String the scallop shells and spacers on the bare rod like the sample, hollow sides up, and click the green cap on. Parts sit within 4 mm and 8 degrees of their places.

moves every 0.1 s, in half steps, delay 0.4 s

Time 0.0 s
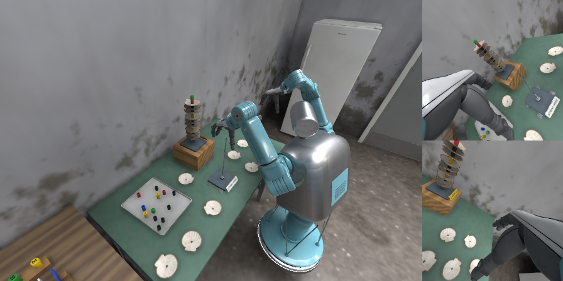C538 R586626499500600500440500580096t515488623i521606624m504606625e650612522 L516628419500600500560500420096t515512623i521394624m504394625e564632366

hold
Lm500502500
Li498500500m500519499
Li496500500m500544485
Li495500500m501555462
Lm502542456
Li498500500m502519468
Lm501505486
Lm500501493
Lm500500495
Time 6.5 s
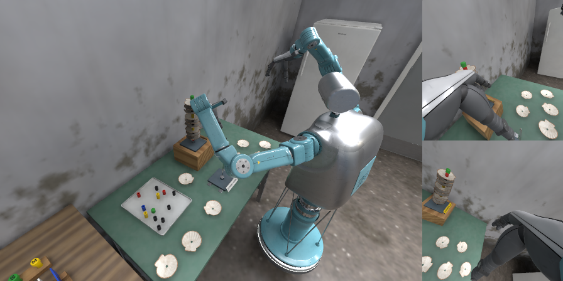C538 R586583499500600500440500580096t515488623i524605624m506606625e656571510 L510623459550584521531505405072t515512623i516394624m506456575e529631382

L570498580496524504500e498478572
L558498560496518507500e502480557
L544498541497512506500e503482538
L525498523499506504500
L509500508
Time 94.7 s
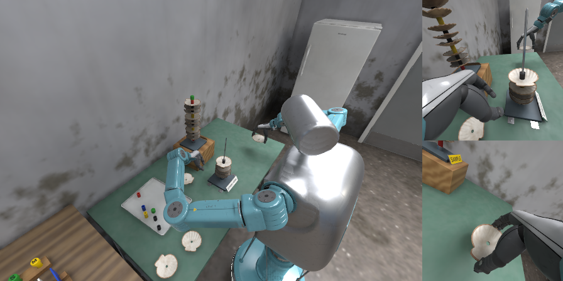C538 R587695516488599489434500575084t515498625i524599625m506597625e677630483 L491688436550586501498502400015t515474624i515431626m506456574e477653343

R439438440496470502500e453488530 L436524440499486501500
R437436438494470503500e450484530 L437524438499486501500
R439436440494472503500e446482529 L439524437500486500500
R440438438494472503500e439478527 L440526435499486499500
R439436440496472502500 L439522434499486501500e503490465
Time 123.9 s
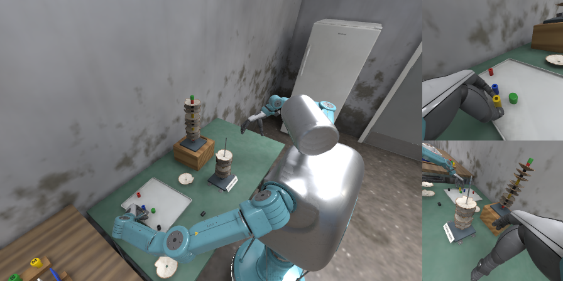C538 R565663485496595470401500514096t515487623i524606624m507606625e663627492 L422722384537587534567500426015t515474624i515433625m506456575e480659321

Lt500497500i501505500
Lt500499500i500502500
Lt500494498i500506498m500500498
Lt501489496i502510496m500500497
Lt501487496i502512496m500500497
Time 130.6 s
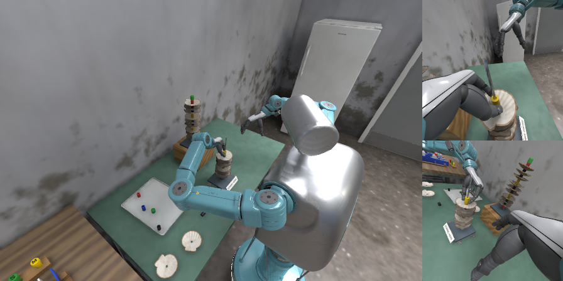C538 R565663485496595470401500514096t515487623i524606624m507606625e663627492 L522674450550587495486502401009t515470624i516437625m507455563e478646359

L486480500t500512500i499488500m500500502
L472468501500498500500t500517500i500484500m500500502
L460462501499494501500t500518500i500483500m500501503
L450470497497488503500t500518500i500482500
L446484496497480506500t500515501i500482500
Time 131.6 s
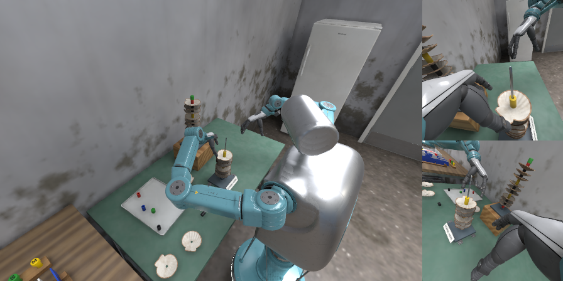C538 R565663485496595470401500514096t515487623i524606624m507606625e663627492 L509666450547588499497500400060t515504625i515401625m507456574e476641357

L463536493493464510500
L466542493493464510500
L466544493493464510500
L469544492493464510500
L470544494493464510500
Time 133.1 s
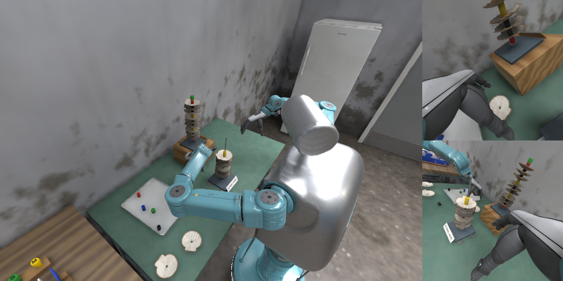C538 R565663485496595470401500514096t515487623i524606624m507606625e663627492 L480697445512598514583498444072t515512623i515395624m507456574e476645353

L479536496499496501500
L486524498
L493512499
hold
hold
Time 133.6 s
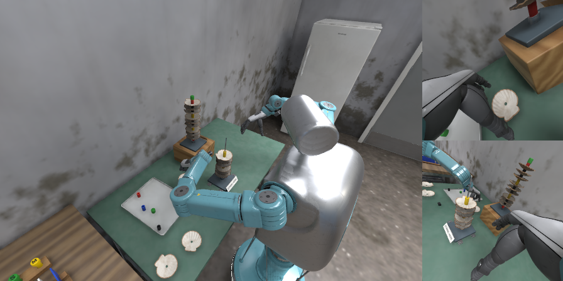C538 R565663485496595470401500514096t515487623i524606624m507606625e663627492 L472710444504599511592501461072t515512623i515395624m507456574e479651357

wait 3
Li501500500
Li502499500m499500508
Li505499500m498493527
Li507500500m499467545
Li507500501m500443541
Lm500446523
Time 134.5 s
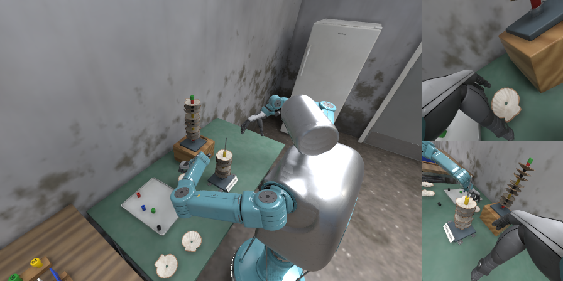C538 R565663485496595470401500514096t515487623i524606624m507606625e663627492 L471712444504599512592501461071t515512623i515395624m507457575e479653357

Lm502469504
Lm501486499
hold
hold
hold
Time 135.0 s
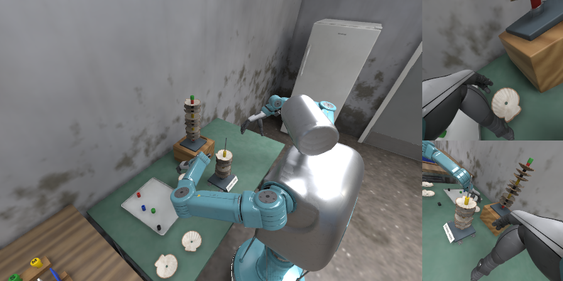C538 R565663485496595470401500514096t515487623i524606624m507606625e663627492 L471712444504599512592501461096t515512623i524394624m505402626e479653357

hold
L494506503
L489514506
L485528510e506504511
L483540512
L489544512
L495544509
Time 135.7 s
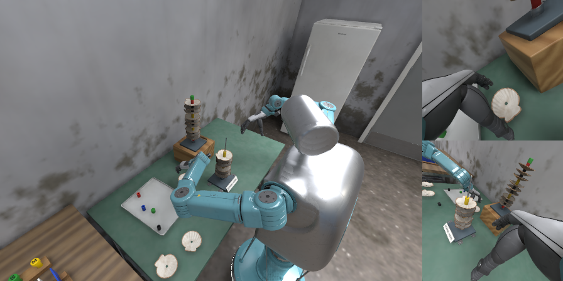C538 R565663485496595470401500514096t515487623i524606624m507606625e663627492 L470713444504599512592501461096t515512623i524394624m506393625e479653357

L497534506
L500526503t500492501i500507501m500504500
L501518501t500486501i500512501m500509500
L501512501t500484501i500515501m500513500
L499506501t500498500i500505500m500513500
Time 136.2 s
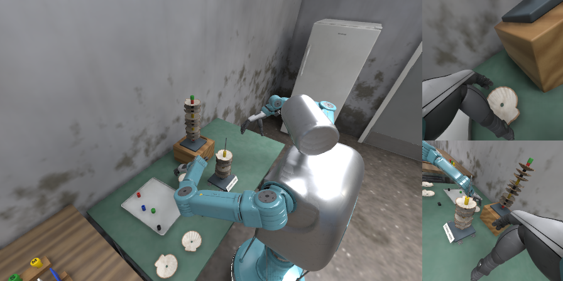C538 R565663485496595470401500514096t515487623i524606624m507606625e663626492 L467722447504599511592501461096t515512623i524394624m506393625e482657360

Lt500495501i499504501m500500501
Lt500490502i499506502m500500501
Lt501482502i499508502m500501501
Li499510501m500504500
Lt501484501
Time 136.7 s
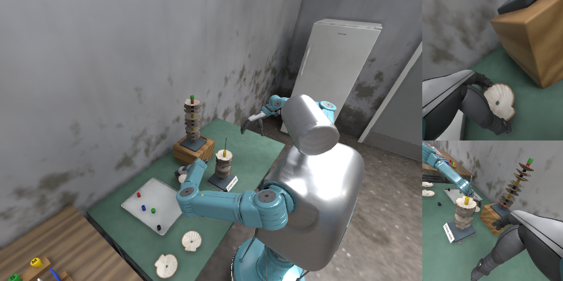C538 R565663485496595470401500514096t515487623i524606624m507606625e663626492 L467726447504599512592501461085t515503624i525402624m506403625e484659361

hold
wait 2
L501492499
L501476496
L501450490e481472482
L502430480501504499500e474460470
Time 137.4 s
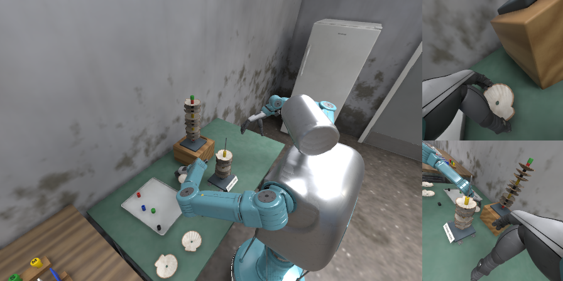C538 R565663485496595470401500514096t515487623i524606624m507606625e663626492 L467726448503599512592502461085t515502624i524402625m506403625e484659361

L505416469501514499500
L512408461501522496500
L517412458501530496500
L520416464501536496500
L523418470501538493500e484452447
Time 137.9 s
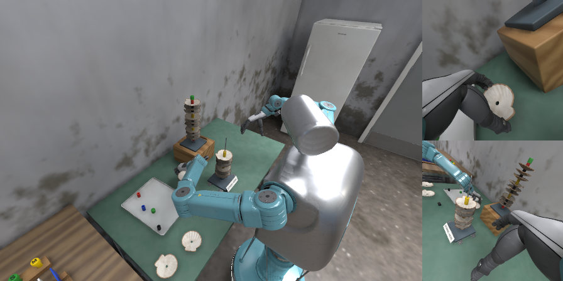C538 R565663485495595470401500514096t515487623i524606624m507606625e663627492 L468715445504599512591501459085t515502624i524402625m506403625e480654358

L528418476501538493500e487448452
L532418483503538494500
L536418488503538494500
L539420496503538494500
L540422502501536493500
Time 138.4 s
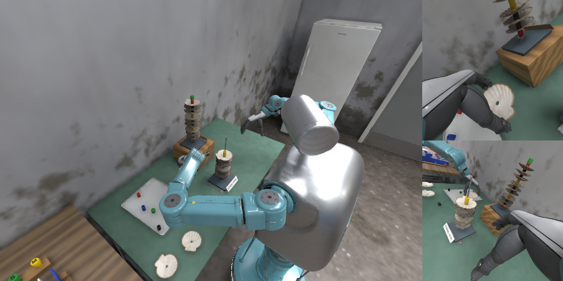C538 R565663485495595470401500514096t515487623i524606624m507606625e663627492 L473692435512599512575499434085t515502624i524402625m506403625e474642342

L544422509501536493500
L546422513503538494500
L547426517501538496500
L549430521501538496500i499511502
L552432527503538494500
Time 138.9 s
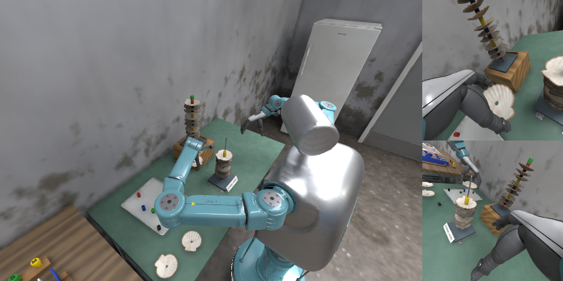C538 R565663485496595470401500514096t515487623i524606624m507606625e663627492 L483671433520598508549498413084t515501624i524402625m506403625e472632336

L553434531503536494500e506474549
L558438535503536494500e509472555
L562444536503536494500
L568452539503532494500
L572462540501524496500
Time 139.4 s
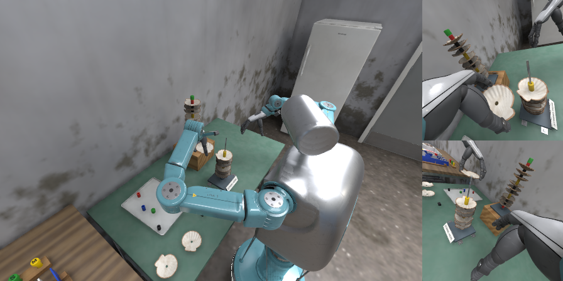C538 R565663485496595470401500514096t515487623i524606624m507606625e663627492 L497652438526597502515498401084t514501624i524401625m506403625e473626343

L568484533501514499500
L559502525501506499500
L540512513
L524514506
L510510501500500500500
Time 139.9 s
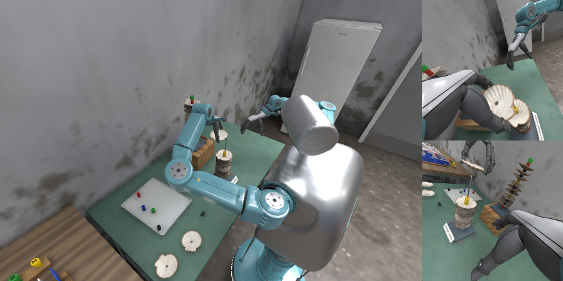C538 R565663485496595470401500514096t515487623i524606624m507606625e663627492 L514639447530595496488500401084t514501624i524401625m506403625e476620359

L503504500
hold
hold
hold
L501500499t502486501i498512502
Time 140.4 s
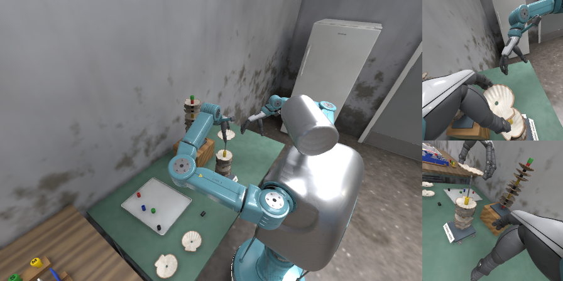C538 R565663485496595470401500514096t515487623i524606624m507606625e663627492 L522642450530595496486500401084t514501624i524401625m506403625e478621365

L503500497
L501504499
L500508500
L499512499
L499512499
L500516500
L500520500
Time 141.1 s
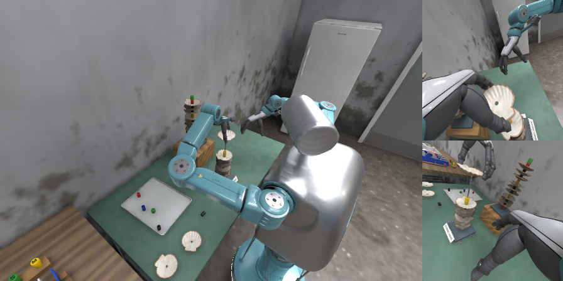C538 R565663485496595470401500514096t515487623i524606624m507606625e663627492 L522642450530595496486500401084t515501624i524401625m506403625e478621364

L500530500e497510494
L500542500e495516490
L500558500e495528490
L500570500e497536492
L500568500
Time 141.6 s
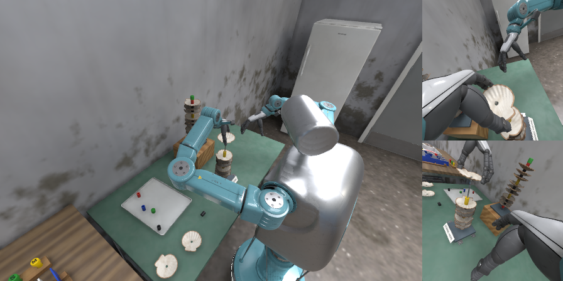C538 R565663485496595470401500514096t515487623i524606624m507606625e663627492 L522647449530595496486500401084t515501624i524401625m506403625e478623364

L500556500t500489501i500509501m501503500
L500538500t500496500i500503500m500501500
L500522500t500501500i500499500m500499500
L500510500t500501500i499498500m500498500
Lt500501500i499498500m500498500
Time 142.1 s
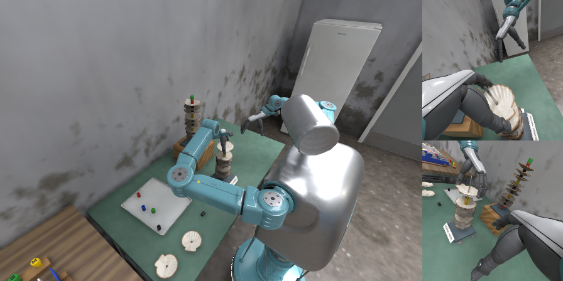C538 R565663485495595470401500514096t515487623i524606624m507606625e663626492 L522661449530595496486500401084t515501624i524401625m506403625e477630362

L500500500t500502500i500498500m500497500
L500498500t500506500i500496500m500495500
L497492500t500508499i500495499m500493500
L494482500i500497500
L490470502
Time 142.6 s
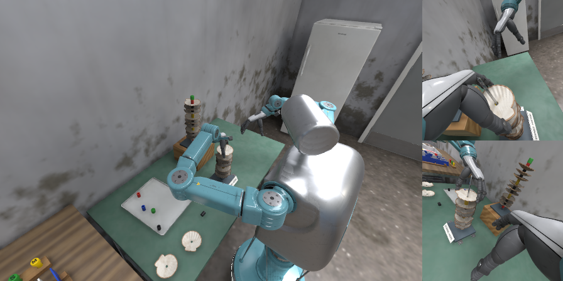C538 R565663485496595470401500514096t515487623i524606624m507606625e663626492 L522667449530595496486500401089t515504624i523399625m506401625e477633361

L487464502
L490468502
L494478500m501499500
hold
L500498500
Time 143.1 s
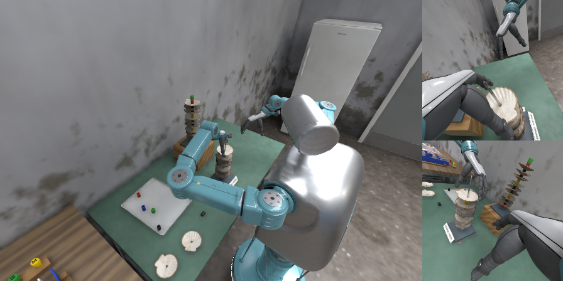C538 R565663485496595470401500514096t515487623i524606624m507606625e663626492 L521662450530595496486500401096t515512623i524394624m506394625e477632362

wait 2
Lm500501500
Li498500500m499517499
Li495500500m498544487
Li493500500m499557463
Li494501500m500542455
Lm501519467
